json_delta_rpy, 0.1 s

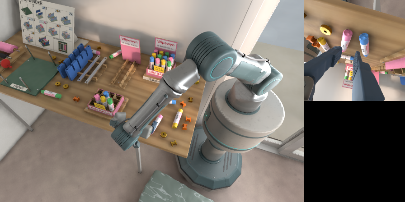R 453 271 67, -4 -71 -71, 100 -6 1, 35. Base. Camera 293 681 827, 18 -56 -80, -94 -34 2

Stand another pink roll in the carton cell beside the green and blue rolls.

{"arm": {"position": {"x": -5.6, "y": -0.6, "z": -1.7}, "rotation": {"roll": -0.1, "pitch": 0.0, "yaw": -1.8}}}
